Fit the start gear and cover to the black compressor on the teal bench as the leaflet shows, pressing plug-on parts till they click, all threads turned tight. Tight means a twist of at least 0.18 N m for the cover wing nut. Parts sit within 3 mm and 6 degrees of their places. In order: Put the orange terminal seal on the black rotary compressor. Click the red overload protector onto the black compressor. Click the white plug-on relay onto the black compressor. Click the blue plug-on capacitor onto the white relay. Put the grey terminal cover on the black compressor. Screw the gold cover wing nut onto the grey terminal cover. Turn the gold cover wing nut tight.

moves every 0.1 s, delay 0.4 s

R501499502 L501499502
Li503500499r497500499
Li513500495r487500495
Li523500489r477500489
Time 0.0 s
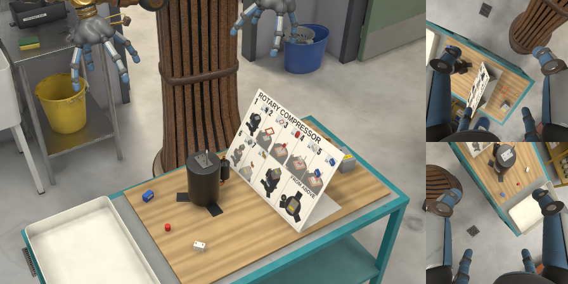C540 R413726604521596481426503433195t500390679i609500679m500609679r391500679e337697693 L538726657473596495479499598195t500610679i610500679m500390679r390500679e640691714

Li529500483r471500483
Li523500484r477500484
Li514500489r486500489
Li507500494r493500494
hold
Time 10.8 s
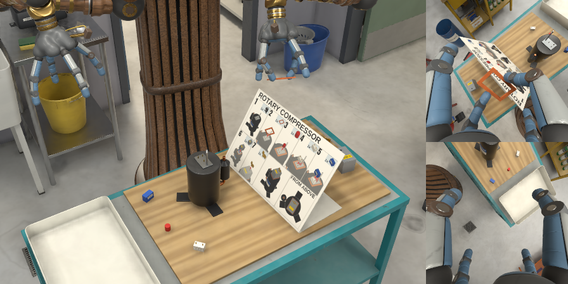C540 R384726585520596480424503436195t500390679i609500679m500609679r391500679e311697676 L547739615508583445417475450049t500534678i617500677m500465679r385500677e627712702

B521447492
B519452492
B517457494
B515464495
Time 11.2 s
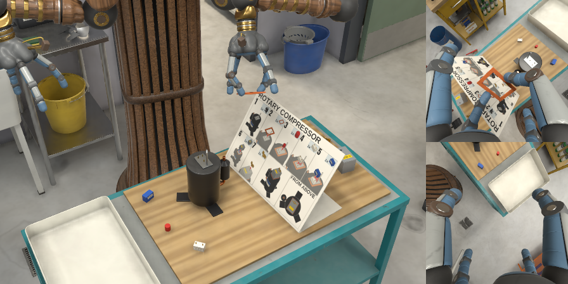C540 R358727569520596480422503438195t500390679i609500679m500609679r391500679e287697662 L521739594507583445415476453049t500534678i617500677m500465679r385500677e604712679

L502500502500501501500 B512472496
B509480497
B505488498
hold
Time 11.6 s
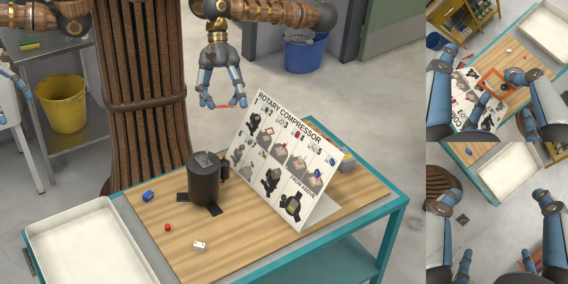C540 R336727556520596479421503439195t500390679i609500679m500609679r391500679e267697651 L499739578505583445414476454049t500534678i617500677m500465679r385500677e585712662

hold
hold
hold
hold
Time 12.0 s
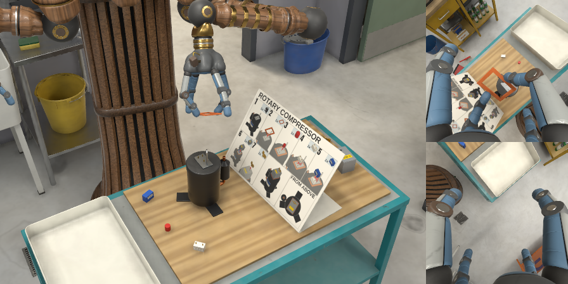C540 R326727550519596479420503440195t500390679i609500679m500609679r391500679e258697646 L490740571504584445414475456049t500534678i617500677m500465679r385500677e576712654

hold
hold
hold
hold
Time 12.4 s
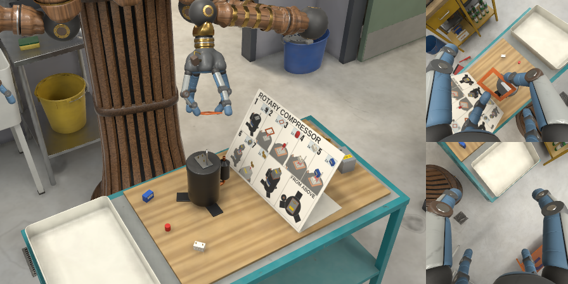C540 R327726551519596479420503440195t500390679i609500679m500609679r391500679e258697646 L490739571504583445414475456049t500534678i617500677m500465679r385500677e576712654

L502499502
L499500501
L495504501
L493509501502500500500
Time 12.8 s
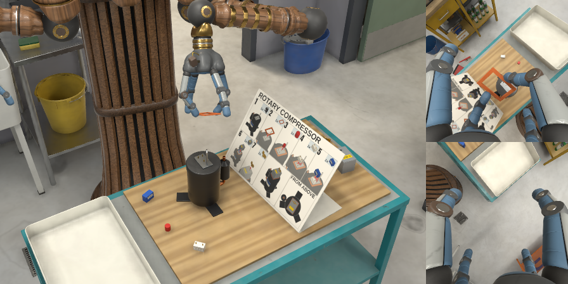C540 R326727551519596479420503440195t500390679i609500679m500609679r391500679e258697646 L489739571504584445414475456049t500534678i617500677m500465679r385500677e576712653

L494516500508500501500
L496521499515500501500
L499522498522500501500e486496479
L499521498526500502500e484482480
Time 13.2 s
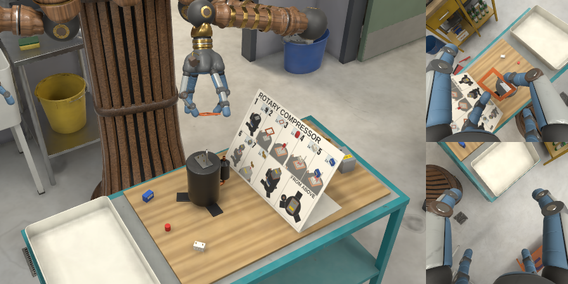C540 R326726551519596479420503440195t500390679i609500679m500609679r391500679e258697646 L489740571504584445414475456049t500534678i617500677m500465679r385500677e576712653

L499521499527500502500e482477480
L500522500523500502500e483482482
L500528502515500501500e491500488
L501531503507500501500e497514493
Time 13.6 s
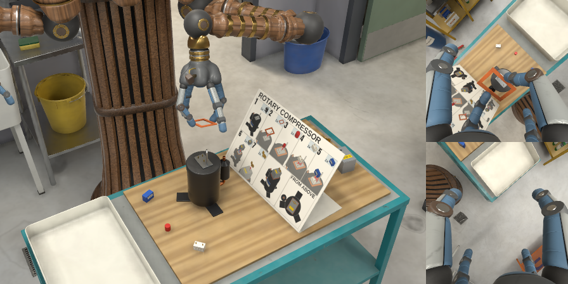C540 R326727551519596479420503440195t500390679i609500679m500609679r391500679e258697646 L487749571503594465414484452049t500534678i617500677m500465679r385500677e571712646

L503526503
L504518503
L502508502
hold
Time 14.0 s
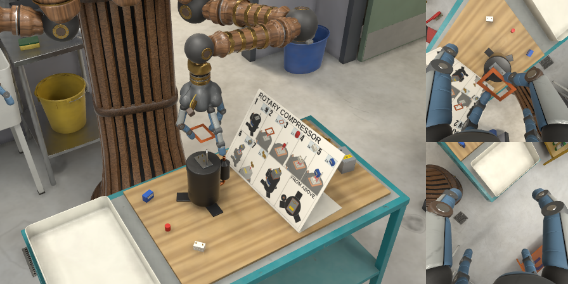C540 R326727551519596479420503440195t500390679i609500679m500609679r391500679e258697646 L486761571500600498414499449049t500534678i617500677m500465679r385500677e565706639

hold
hold
hold
L501499502
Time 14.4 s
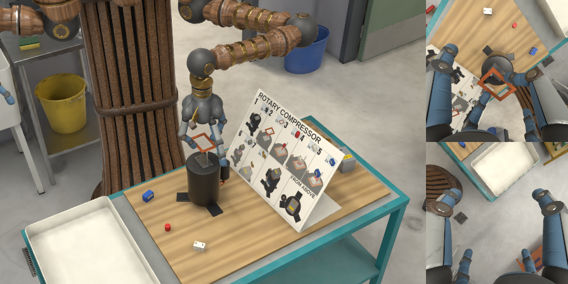C540 R326726551519596479420503440195t500390679i609500679m500609679r391500679e258697646 L487769572500600500414500449049t500534678i617500677m500465679r385500677e566710639

hold
hold
hold
L500509502500501500500
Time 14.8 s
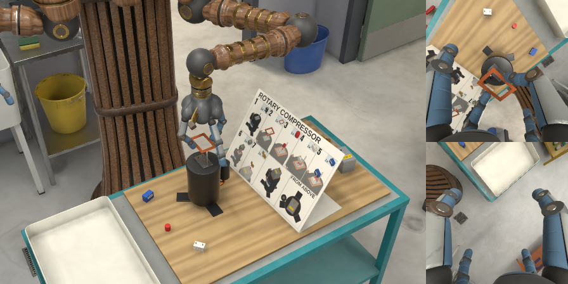C540 R326727551519596479420503440195t500390679i609500679m500609679r391500679e258697646 L486769572500600500414500449049t500534678i617500677m500465679r385500677e566710639

L500519503501501499500
L500528503
L501532502
L501528501
L501521501
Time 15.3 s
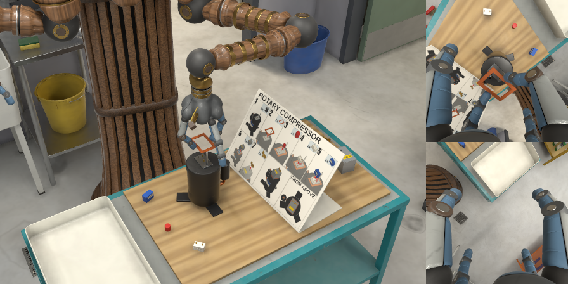C540 R326727551519596479420503440195t500390679i609500679m500609679r391500679e258697646 L486771572500600500414500449049t500534678i617500677m500465679r385500677e566711639

L501514502
L501509502
hold
L500501501
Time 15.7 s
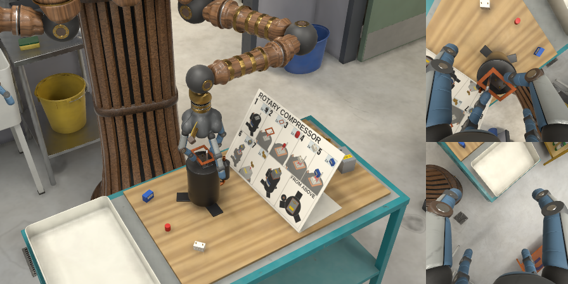C540 R326727551519596479420503440195t500390679i609500679m500609679r391500679e258697646 L486784572501600501414501450049t500534678i617500677m500465679r385500677e566718638

hold
hold
L501499502
Lt500495498m500509497
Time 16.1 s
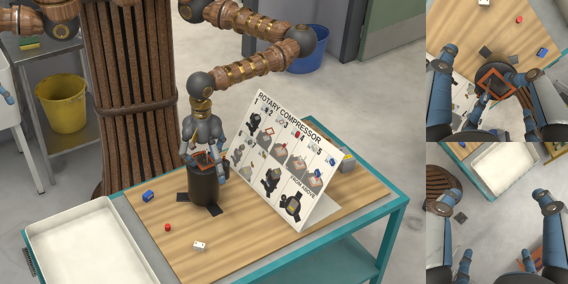C540 R326727551519596479420503440195t500390679i609500679m500609679r391500679e258697646 L486789572501600501414501450049t500534678i617500677m500465679r385500677e566720638

L501499501499500501500t500498499m500503499
Lt500501500m500499500
Lt500501500m500499500
L501498502t500502500m500498500
L501494502t500502500m500498500
